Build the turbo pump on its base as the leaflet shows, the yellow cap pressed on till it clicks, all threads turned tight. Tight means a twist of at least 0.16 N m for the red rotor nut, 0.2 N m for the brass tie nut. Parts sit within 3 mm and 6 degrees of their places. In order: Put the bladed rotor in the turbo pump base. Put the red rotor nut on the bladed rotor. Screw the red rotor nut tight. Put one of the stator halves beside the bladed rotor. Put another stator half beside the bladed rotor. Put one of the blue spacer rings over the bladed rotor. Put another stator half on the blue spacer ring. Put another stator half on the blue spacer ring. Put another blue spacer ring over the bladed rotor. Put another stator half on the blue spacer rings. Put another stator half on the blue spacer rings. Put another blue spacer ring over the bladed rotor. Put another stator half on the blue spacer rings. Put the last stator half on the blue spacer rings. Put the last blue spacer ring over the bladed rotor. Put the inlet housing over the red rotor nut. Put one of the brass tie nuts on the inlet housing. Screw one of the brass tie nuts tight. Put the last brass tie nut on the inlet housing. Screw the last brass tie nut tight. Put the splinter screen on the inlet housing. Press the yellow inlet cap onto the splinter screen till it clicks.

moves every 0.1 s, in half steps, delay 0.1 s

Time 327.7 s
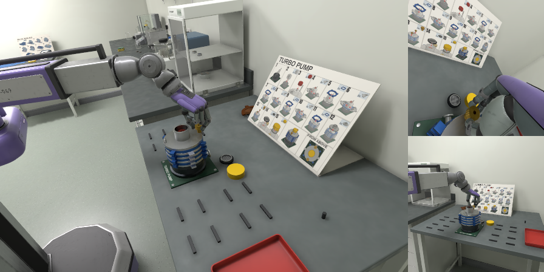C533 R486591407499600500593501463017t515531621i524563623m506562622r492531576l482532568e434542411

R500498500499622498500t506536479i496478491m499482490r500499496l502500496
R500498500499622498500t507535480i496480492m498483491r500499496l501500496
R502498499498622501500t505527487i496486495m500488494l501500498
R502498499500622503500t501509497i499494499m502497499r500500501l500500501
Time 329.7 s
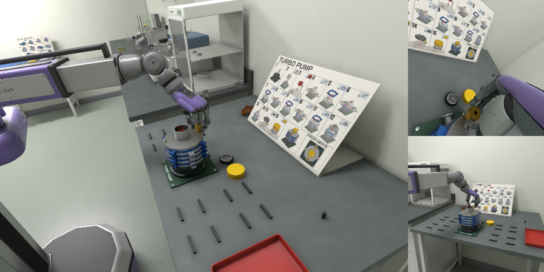C533 R486591407498600499594501466022t515529622i523566623m506565623r491531578l482532570e435542414

R499496498502506499500t500499500i500497500
R498500501502564499500t502517494i499494498m500493497r500500498l501500499
R498500501500604500500t504533485i498486496m499485493r501499496l501499496
R498498501499620498500t506540478i497480493m499480489l502499496
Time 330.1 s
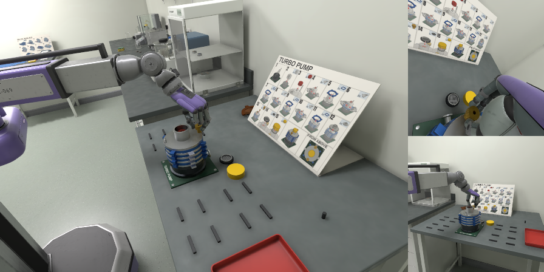C533 R486591407499600500589501455017t515531621i523564622m506563622r491531578l482532569e434541412

R500498500497624500500t506537479r500499496l502499496
R502498499498622501500t506537480m498480490r500499496l502500496
R502498499498622501500t503521492i498491497m496488495r500500499l500500499
R502498499498622501500t501500500i500501500m498499500r500500502l499500502
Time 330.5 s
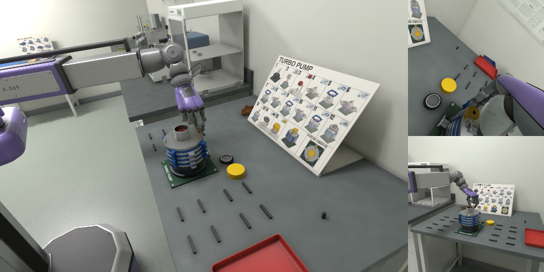C533 R486591407500600501528501404016t513531622i524562622m510562622r492530573l484531564e447541427

R500498500498598501500m499501500
R499498498498554501500t501500499i500501500m500501500
R499498498500494503500t501500499i500501500
R499498498501436502500i500502500m500500499
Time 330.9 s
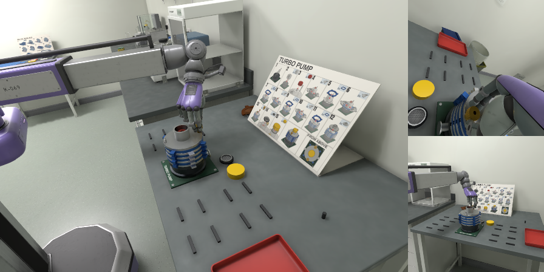C533 R486591407500600500475500403021t513529622i524564622m508565623r492530576l482531566e464541431

R499498498500396500500t502499499i500503500m500502499
R497498500500382500500i500502500
R497496500500378500500t501499500i499500500
R497496500502378499500i500498500
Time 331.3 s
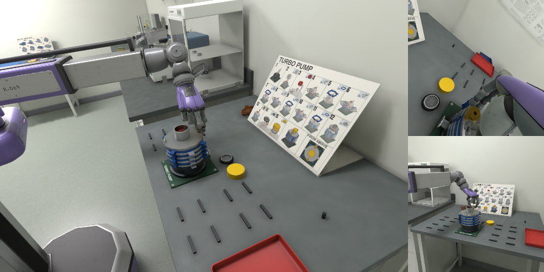C533 R486591407498600500541501409024t515527621i524567622m508566622r492530576l482531566e450542428

R497498500502378496500t500501501i500501501m498499501r500501502l500502505
R496498498502380496500t500503501i500499501m498498501
R498496497502404496500i500497500m499497501
R499496498502446496500t500504500m500497500
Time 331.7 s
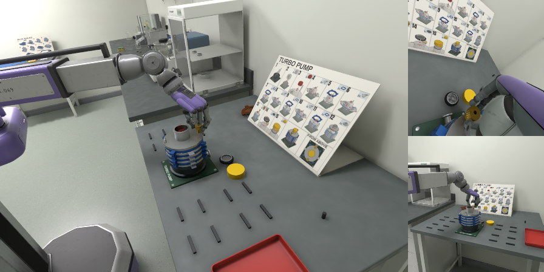C533 R486591407498600499594501466022t515529622i524566623m506565623r492531578l482532570e435541414

R500498500500506497500t501508498i499495499m500497499
R498500501500566500500t503524490i498487497m499490495r500499497l501499497
R498500501500604500500t505537480i497480493m499483491r500499496l501499496
R500498500500620500500i497479493r500499496
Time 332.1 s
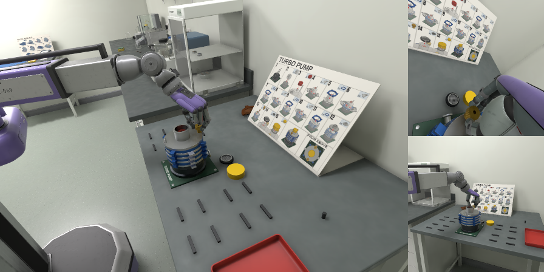C533 R486591407499600500589501455017t514531621i524563623m506563622r492531577l482532569e434541413

R502498499499624498500t506534482m500483492r500499496l501499496
R500498497497624500500t506533483i497480494m500484493r500499496l501499496
R500498497498622501500t503518493i498490498m499492497r500500499l501500499
R500498497500622503500t501500500i499501500m499500500r500501502l500501502
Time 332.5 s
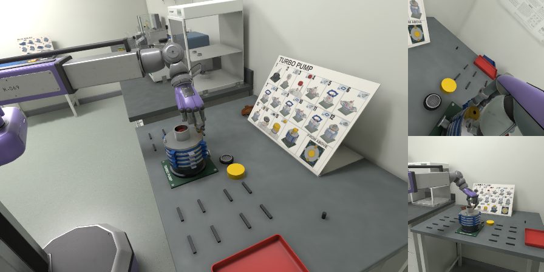C533 R486591407500600500527500404015t513532621i525562623m507562622r492529572l483531564e447542427

R500498497498598501500i499502500l500500502
R499498498498554501500t501500500m500501500l499500502
Rt501501499i500502500
Rt501500499i500503500m499501499
